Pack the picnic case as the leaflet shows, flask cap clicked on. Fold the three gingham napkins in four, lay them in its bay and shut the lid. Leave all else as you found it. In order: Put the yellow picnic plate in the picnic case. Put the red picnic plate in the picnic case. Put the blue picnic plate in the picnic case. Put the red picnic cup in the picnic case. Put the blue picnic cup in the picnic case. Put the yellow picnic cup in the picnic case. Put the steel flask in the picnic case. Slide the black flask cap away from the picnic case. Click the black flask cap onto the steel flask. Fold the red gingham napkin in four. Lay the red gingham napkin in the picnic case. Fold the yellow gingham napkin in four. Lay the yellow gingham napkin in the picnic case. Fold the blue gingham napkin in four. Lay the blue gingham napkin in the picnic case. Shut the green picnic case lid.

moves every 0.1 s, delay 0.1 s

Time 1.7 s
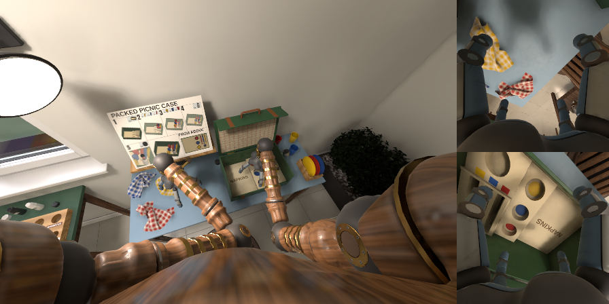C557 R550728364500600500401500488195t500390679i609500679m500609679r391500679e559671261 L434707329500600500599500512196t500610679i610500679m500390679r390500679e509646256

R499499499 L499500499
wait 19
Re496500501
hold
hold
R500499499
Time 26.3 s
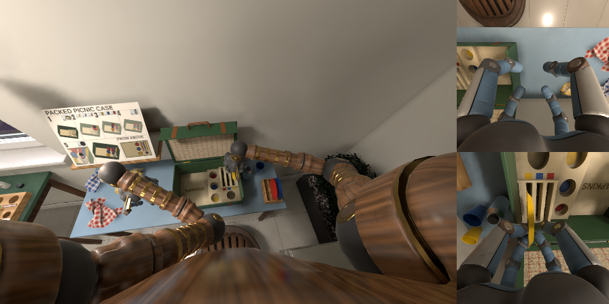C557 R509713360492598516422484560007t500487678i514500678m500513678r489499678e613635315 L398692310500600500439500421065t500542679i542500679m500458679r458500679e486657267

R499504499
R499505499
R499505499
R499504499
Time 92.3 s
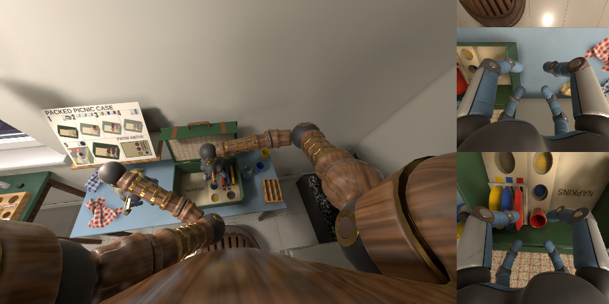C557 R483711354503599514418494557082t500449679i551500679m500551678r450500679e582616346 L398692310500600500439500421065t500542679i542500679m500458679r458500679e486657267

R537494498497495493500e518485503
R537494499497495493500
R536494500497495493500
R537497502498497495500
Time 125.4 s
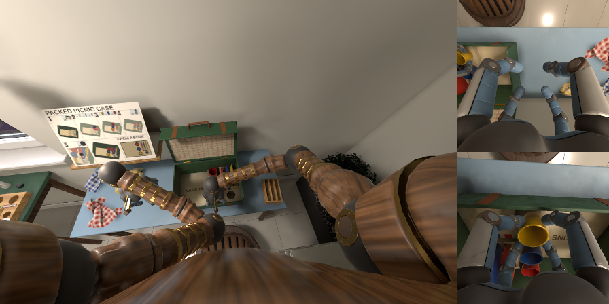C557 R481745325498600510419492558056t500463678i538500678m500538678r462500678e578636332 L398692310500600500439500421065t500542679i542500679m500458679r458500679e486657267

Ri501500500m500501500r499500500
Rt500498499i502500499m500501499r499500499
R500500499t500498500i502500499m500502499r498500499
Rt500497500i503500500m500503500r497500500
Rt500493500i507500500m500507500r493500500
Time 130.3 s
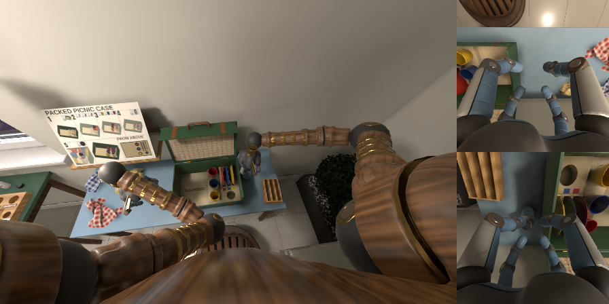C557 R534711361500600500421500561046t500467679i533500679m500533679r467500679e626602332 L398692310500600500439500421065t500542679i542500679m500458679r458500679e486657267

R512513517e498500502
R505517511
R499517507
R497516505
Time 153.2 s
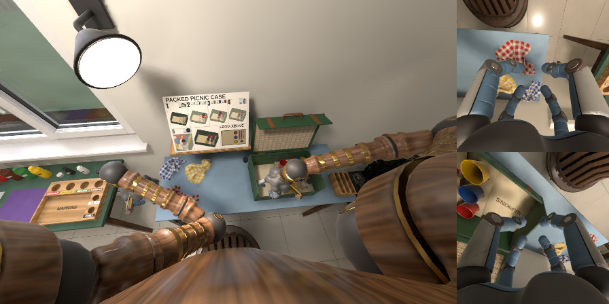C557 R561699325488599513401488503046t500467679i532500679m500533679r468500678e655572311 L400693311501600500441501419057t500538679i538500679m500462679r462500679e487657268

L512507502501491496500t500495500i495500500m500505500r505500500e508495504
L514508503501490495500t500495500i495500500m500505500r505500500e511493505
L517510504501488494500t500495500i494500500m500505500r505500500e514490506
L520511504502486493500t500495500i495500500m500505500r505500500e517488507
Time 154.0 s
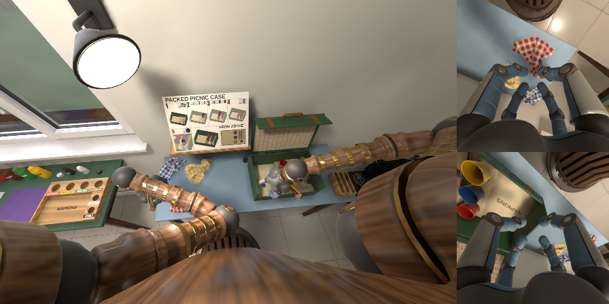C557 R561700325488598513401488503046t500467679i532500679m500533679r468500678e655572311 L415701315516598506473511404034t500526679i527500679m500473679r473500679e499648272

L521511504502485493500t500495500i494500500m500506500r506500500e515490501
L520511504502486493500t500495500i494500499m500506499r506500499e513493496
L520511504501486493500t500495500i494500499m500506499r506500499e512494493
L521512504501486493500t500495500i494500500m500506500r506500500e512493492
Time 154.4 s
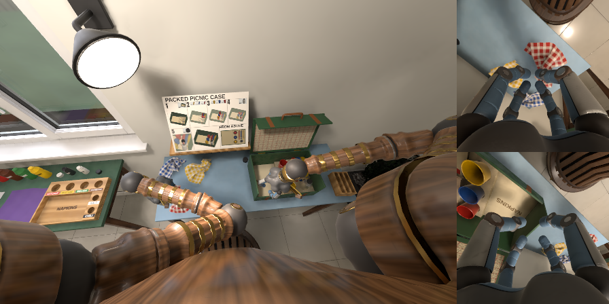C557 R560699325488598513401488503046t500467679i532500679m500533679r468500678e654572311 L426707318525596514499515401019t500519679i519500679m500481679r480500679e505643273

L522512505502486493500t500495500i495500500m500505500r505500500e513493491
L522511505502486493500t500495500i495500500m500505500r505500500e513493491
L521511504502486494500t500495500i494500500m500506500r506500500e513492490
L521512504502486493500t500495500i494500500m500506500r506500500e514492490
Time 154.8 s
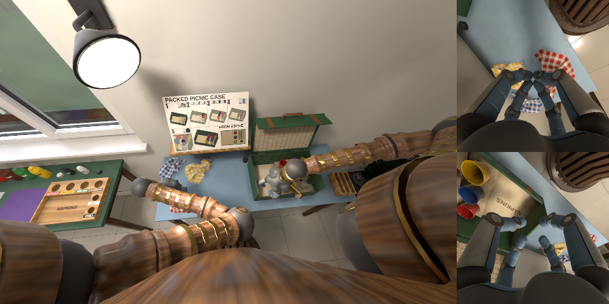C557 R560700325488598513401488503046t500467679i532500679m500533679r468500678e654572311 L436712321531592523523516404007t500513679i513500679m500486679r486500679e511640269

L521512504501485493500t500494499i493500499m500506499r506500499e513492490
L521511504501486493500t500497499i495500498m500504498r504500498e513492488
L522511505501486493500t500494497i491500496m500509496r509500496e510495484
L522512506499487493500i491500495e507499480
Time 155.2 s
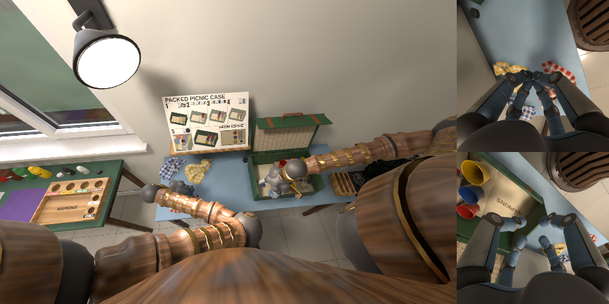C557 R560700325488598513401488503046t500467679i532500679m500533679r468500678e654572311 L446717323534588531545514412004t500511680i511500681m500488681r488500680e516637264

L523511508497488492500t500494497m500509496e503503481
L523510510495489491500e498506484
L523511511493490490500e494509486
L523511512492491490500e492510487
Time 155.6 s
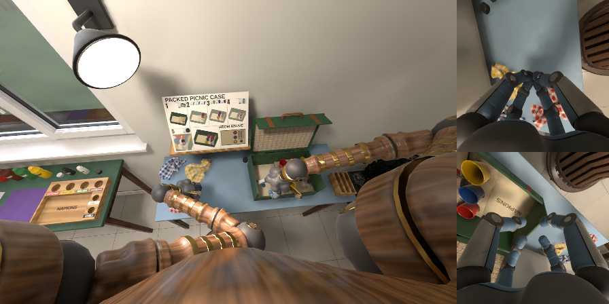C557 R560699326488598513401488503046t500467679i532500679m500533679r468500678e654572311 L456722327539586533560504420003t500511680i511500681m500489681r489500681e517638256

L523511511492491490500e494507494
L523510511493490490500t500495497e498501505
L524510511493490490500i492499496m499508496e497502504
L524510512493491490500r507499496e496503503
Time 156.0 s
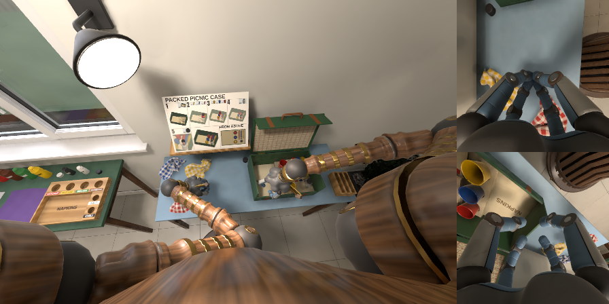C557 R560700326488598513401488503046t500467679i532500679m500533679r468500678e654572311 L467727333547583529570484431003t500511680i511500681m500489681r489500681e515641254

L523511511492491490500e494505501
L523511511492490489500m499507495e494505503
L523511511493490489500i493500496r507500496e493506501
L523510511493491490500m500507496e494504502
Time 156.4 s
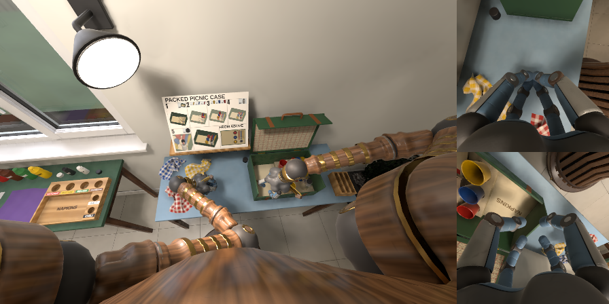C557 R560699325488598513401488503046t500467679i532500679m500533679r468500678e654572311 L480732339557578526576462447003t500511680i511500681m500488680r489500680e513643255

L524510511492491490500t500496497r507500496e494505501
L524511510492490490500i493499496e494504503
L523511511493490490500e493505501
L523510511493490490500e494505503
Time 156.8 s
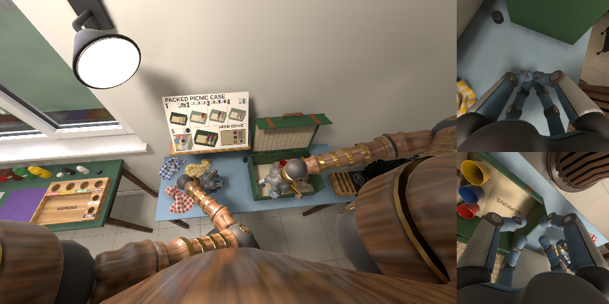C557 R560700325488598513401488503046t500467679i532500679m500533679r468500678e654572311 L491738344565572525575445464003t500511679i511500680m500488680r489500680e510645255

L523511510493491490500e493506502
L523510511493491490500i494500496e493504504
L521509510493491491500m499507496r506500496e493504503
L518508508494492492500e493505500
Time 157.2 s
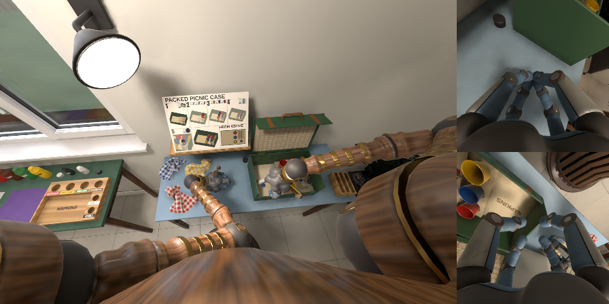C557 R560700325488598513401488503046t500467679i532500679m500533679r468500678e654572311 L502742349572565526569430482003t500511679i511500680m500488680r489500680e507647257

L514507506496494494500m499506496e492507497
L511505505497495495500r506500497e491507495
L509503503497496496500e495504498
L506502502498497497500t500496498m500506497r506501497
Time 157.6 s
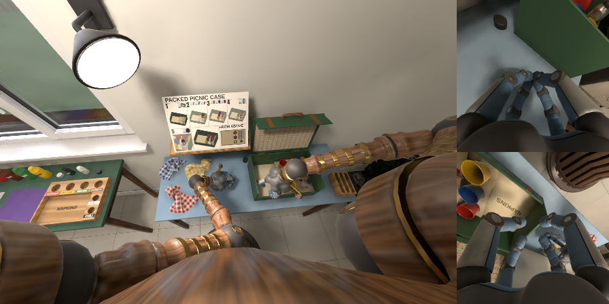C557 R560700325488598513401488503046t500467679i532500679m500533679r468500678e654572311 L509745352575560528564423494003t500511679i511500680m500488679r488500680e503650256

L502501501
Li494499497
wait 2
Lr506500497
Lt500497498
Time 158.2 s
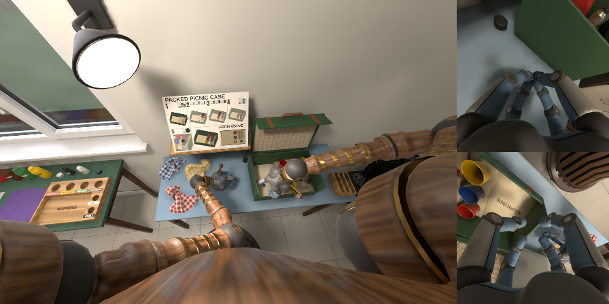C557 R560699325488598513401488503046t500467679i532500679m500533679r468500678e654572311 L510746353575559529563422496003t500511679i511500680m500488680r488500680e503650256

L499499498m499506497
L499499497
hold
hold
Li495500497
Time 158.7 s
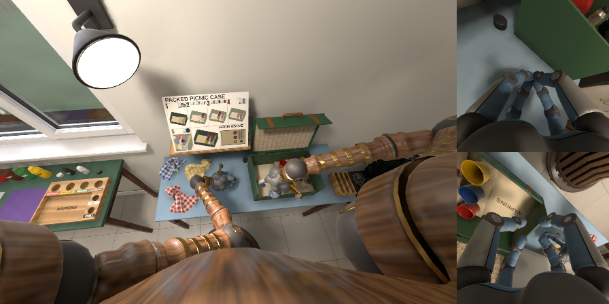C557 R560699325488598513401488503046t500467679i532500679m500533679r468500678e654572311 L510745353575559529563422496004t500512679i511500680m500488680r488500680e503650256

hold
Le493505494
Lt500497498e487511487
Lm499505497e484513485
Le483513485
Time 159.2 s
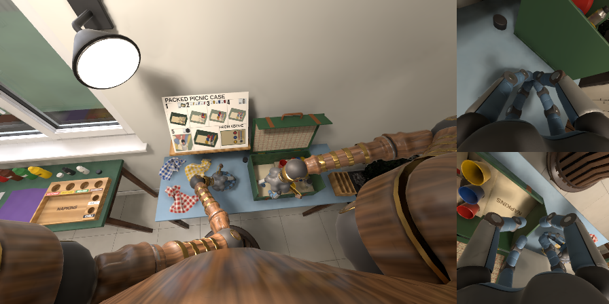C557 R560700325488598513401488503046t500467679i532500679m500533679r468500678e654572311 L510746352575559528563422496004t500512679i511500680m500488680r488500680e500652253

Le482512486
Lr505501497e482512486
Lt500498500i498499500m500502500r502501500e481511487
Le480511488
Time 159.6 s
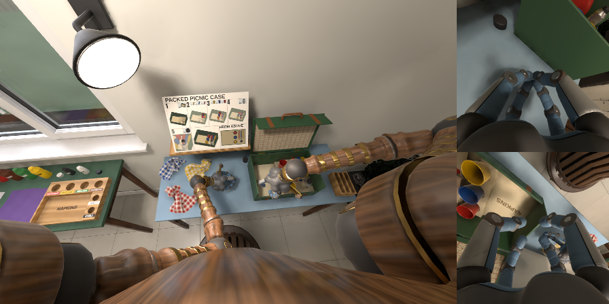C557 R560700325488598513401488503046t500467679i532500679m500533679r468500678e654572311 L510746353575559528563422496004t500512679i511500679m500488679r489500680e493658246

Lr503500499e479510489
Lt500500498i498500498m500502498r502500498e479510490
Lt500498497i495499496m500505496r506501496e479509491
Lm500505496e478509492
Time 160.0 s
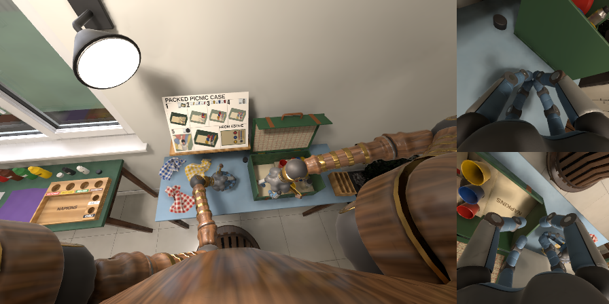C557 R560700325488598513401488503046t500467679i532500679m500533679r468500678e654572311 L510746353575559528563422496005t500513679i512500680m500488680r488500680e484662241

Le478508493
Le478508494
Le478507494
Le479506495
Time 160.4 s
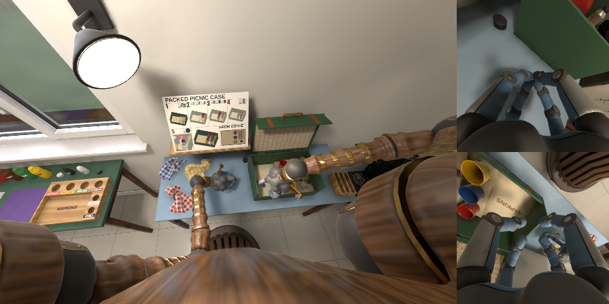C557 R560700325488598513401488503046t500467679i532500679m500533679r468500678e654572311 L511746353575559528563422496005t500513678i511500679m500488679r489501679e474666237

Le480506497
Le480505497
Le481504498
Lr504500497e482504499
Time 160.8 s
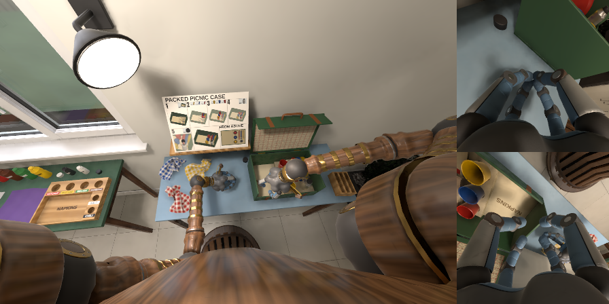C557 R560699326488598513401488503046t500467679i532500679m500533679r468500678e654572311 L510746353575559529563422496005t500513678i511500679m500488679r489501679e466668235

Le483504500
Le484503500
Li496499498e485502501
Le486502501
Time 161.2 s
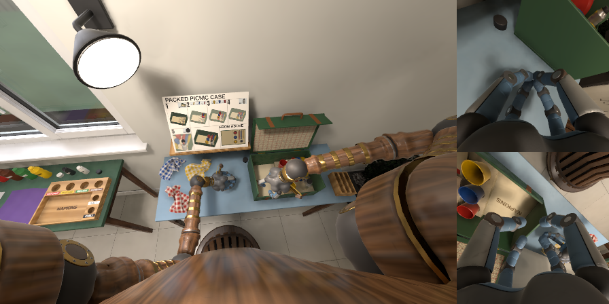C557 R560699326488598513401488503046t500467679i532500679m500533679r468500678e654572311 L510746353575559529563422496005t500512678i511500679m499488679r488501679e459670234

Le487502501
Le488502501
Le489501502
Le489501502
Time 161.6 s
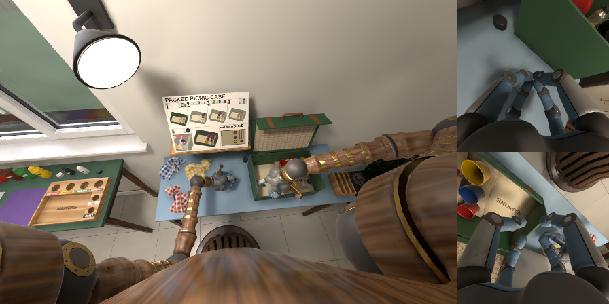C557 R560700325488598513401488503046t500467679i532500679m500533679r468500678e654572311 L511746353575559529563422496005t500512678i511500679m499488679r488501679e454670234

hold
Le491501502
hold
Li496500498e491501502
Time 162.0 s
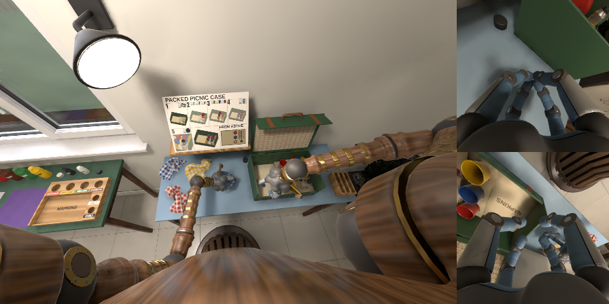C557 R560700325488598513401488503046t500467679i532500679m500533679r468500678e654572311 L510746353575559529563422496005t500512678i511500679m499488679r488501679e450671234

Lm500504498
Le492501502
hold
Le493500503
